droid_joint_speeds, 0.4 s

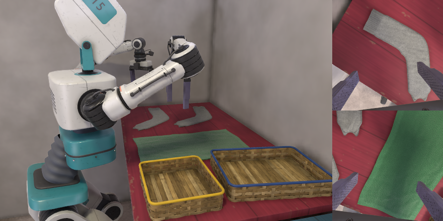R joints 121 23 -96 89 -61 97 -113, 434 -76 184, 0 0 -100, 0 -100 0, 128. L joints 127 57 -103 102 108 -102 69, 438 306 173, 8 4 -100, 42 -91 0, 128. Torso joints 202. Base. Camera -129 -965 474, 47 83 -30, 87 -49 0

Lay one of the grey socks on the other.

[0.00, 0.00, 0.00, 0.00, 0.00, 0.00, 0.00, 0.00, -0.01, -0.01, 0.00, -0.01, 0.00, 0.01, 0.00, 0.00, 0.000, 0.036, 0.003, 0.190]
